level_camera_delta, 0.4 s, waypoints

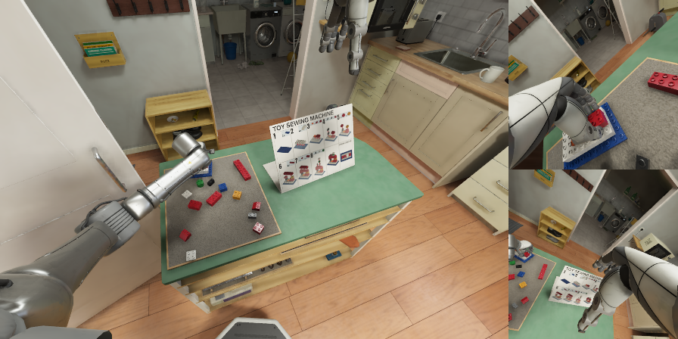R 168 145 441, 0 100 0, -11 0 99, 104, tips 9 -10 133, 25 112 135, 6 113 135, -11 113 131. L -238 677 657, 1 100 2, 11 2 -99, 32, tips 14 -26 134, 25 -74 135, 7 -74 135, -12 -47 60. Base. Camera 736, 0 74 67, 100 0 0

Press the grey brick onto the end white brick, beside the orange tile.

R500501501m500500500 L533476463500529500519t499509500i500490500m500489500r501502509 B500500500
